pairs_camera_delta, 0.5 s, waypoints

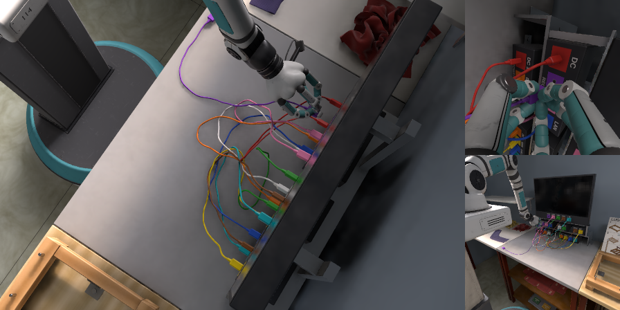R 195 -113 1188, 67 54 50, -2 69 -72, 11, tips 0 -21 145, 6 -5 140, 7 8 142, -6 6 141, -23 1 144. Base. Camera 1274, 1 -22 -98

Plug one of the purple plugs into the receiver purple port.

position x=+21 y=+13 z=-3 rotation rx=+5.0 ry=-2.7 rz=+2.2 grip=-10 thumb thumb_x=+0 thumb_y=+5 thumb_z=-2 index index_x=+1 index_y=+3 index_z=+0 middle middle_x=-4 middle_y=-3 middle_z=-2 ring ring_x=+2 ring_y=+0 ring_z=+0 little little_x=+10 little_y=-7 little_z=-3 | base forward=+0 left=+0 turn_left=+0.0
